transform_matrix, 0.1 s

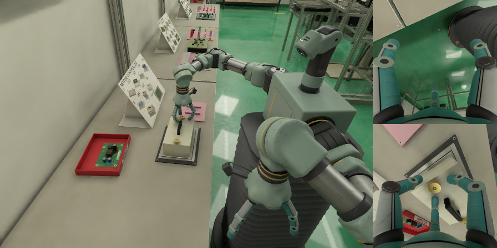R 450 -292 106, 0 0 -100, -26 97 0, 57, tips 0 -36 147, 31 18 146, -32 19 146. L 299 396 311, 0 0 -100, 0 -100 0, 142, tips 0 82 147, 71 -41 147, -71 -41 147. Base. Camera 492 703 823, -5 -79 -61, -100 5 1
right matrix: -0.967 -0.256 0.001 0.450 -0.256 0.967 0.003 -0.292 -0.001 0.003 -1.000 0.106; gripper: 0.057; thumb: 0.000 -0.036 0.147; index: 0.031 0.018 0.146; middle: -0.032 0.019 0.146
left matrix: 1.000 0.000 -0.002 0.299 0.000 -1.000 -0.002 0.396 -0.002 0.002 -1.000 0.311; gripper: 0.142; thumb: 0.000 0.082 0.147; index: 0.071 -0.041 0.147; middle: -0.071 -0.041 0.147
base: 0.000 0.000 0.000

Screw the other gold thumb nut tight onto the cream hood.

right matrix: -0.967 -0.256 0.001 0.450 -0.256 0.967 0.003 -0.292 -0.001 0.003 -1.000 0.109; thumb: 0.000 -0.037 0.147; index: 0.032 0.018 0.147; middle: -0.032 0.019 0.147
